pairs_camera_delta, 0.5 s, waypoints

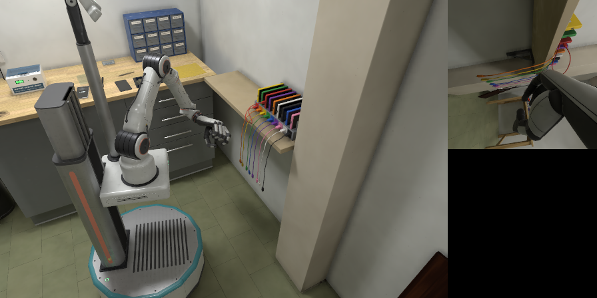R -26 -11 1598, 18 96 -21, 92 -24 -30, 11, tips 24 43 155, 25 89 156, 9 61 105, -14 57 94, -30 55 84. Base. Camera 1728, -1 -79 -61

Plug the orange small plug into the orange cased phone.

position x=+71 y=+57 z=+91 rotation rx=-25.7 ry=-23.4 rz=-4.5 thumb thumb_x=+0 thumb_y=+0 thumb_z=+0 index index_x=+0 index_y=+0 index_z=+0 middle middle_x=+0 middle_y=+0 middle_z=+0 ring ring_x=+0 ring_y=+0 ring_z=+0 little little_x=+0 little_y=+0 little_z=+0
